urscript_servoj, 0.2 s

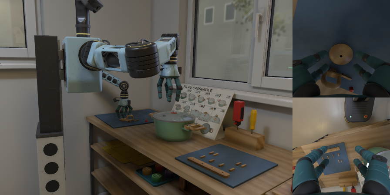R joints 72 78 -59 131 -84 103 143, 354 -278 290, 0 0 -100, 0 100 0, 65, tips 19 -41 131, 19 40 131, -19 40 131, -19 -40 131. L joints 28 82 -58 100 -104 62 60, 375 441 34, 0 0 -100, 76 65 0, 58, tips 19 37 119, 19 -37 120, -19 -37 119, -19 37 119. Torso joints 744. Base. Camera -91 -1147 446, 37 92 -16, 93 -37 1
servoj([1.2537, 1.3541, -1.0230, 2.2916, -1.4646, 1.7948, 2.5003]) # right
rq_move(107) # right
set_thumb([0.019, -0.041, 0.131]) # right
set_index([0.019, 0.040, 0.131]) # right
set_middle([-0.019, 0.040, 0.131]) # right
set_ring([-0.019, -0.040, 0.131]) # right
servoj([0.4851, 1.4230, -1.0113, 1.7483, -1.8203, 1.0864, 1.0506]) # left
rq_move(122) # left
set_thumb([0.019, 0.037, 0.119]) # left
set_index([0.019, -0.037, 0.120]) # left
set_middle([-0.019, -0.037, 0.119]) # left
set_ring([-0.019, 0.037, 0.119]) # left
set_torso([0.744])
set_base([0.000, 0.000, 0.0000])

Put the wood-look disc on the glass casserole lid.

set_index([0.019, 0.041, 0.131]) # right
set_middle([-0.019, 0.041, 0.131]) # right
servoj([0.4761, 1.3957, -1.0205, 1.7232, -1.8392, 1.0709, 1.0520]) # left
rq_move(120) # left
set_thumb([0.019, 0.038, 0.119]) # left
set_index([0.019, -0.038, 0.120]) # left
set_middle([-0.019, -0.038, 0.119]) # left
set_ring([-0.019, 0.038, 0.120]) # left
set_base([0.000, 0.000, -0.0002])
